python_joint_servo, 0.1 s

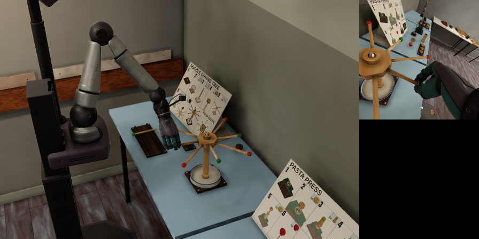R joints -39 27 -47 124 -36 31 124, 436 -123 1002, 20 -1 -98, -4 -100 0, 7, tips 14 38 124, 21 58 127, 4 62 126, -12 51 119, -28 66 109. Torso joints 740. Base. Camera 14 -1545 2115, 24 80 -55, 96 -30 0
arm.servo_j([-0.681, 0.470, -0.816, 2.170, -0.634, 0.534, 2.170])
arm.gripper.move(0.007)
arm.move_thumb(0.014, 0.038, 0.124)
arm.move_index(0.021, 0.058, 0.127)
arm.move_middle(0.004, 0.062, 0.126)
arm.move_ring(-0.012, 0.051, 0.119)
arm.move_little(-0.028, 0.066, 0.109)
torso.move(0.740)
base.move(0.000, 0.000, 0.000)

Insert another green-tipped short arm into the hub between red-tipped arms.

arm.servo_j([-0.606, 0.443, -0.868, 2.228, -0.781, 0.314, 2.047])
arm.gripper.move(0.000)
arm.move_thumb(0.014, 0.050, 0.119)
arm.move_index(0.020, 0.049, 0.125)
arm.move_middle(0.005, 0.056, 0.124)
arm.move_ring(-0.011, 0.050, 0.119)
